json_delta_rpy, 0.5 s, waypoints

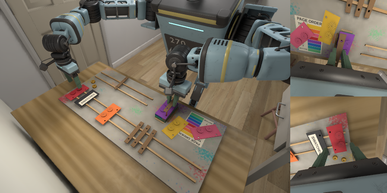R 595 -357 79, 0 0 -100, -1 -100 0, 69. L 434 110 94, 1 1 -100, -1 -100 -1, 16. Base. Camera 833 277 561, -55 -43 -72, -60 80 -2

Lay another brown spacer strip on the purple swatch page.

{"right": {"position": {"x": 0.0, "y": 0.2, "z": 0.1}}, "left": {"position": {"x": 0.8, "y": -0.2, "z": -10.7}, "grip": 0.10}, "base": {"forward": 0.0, "left": 0.1, "turn_left": 0.0}}
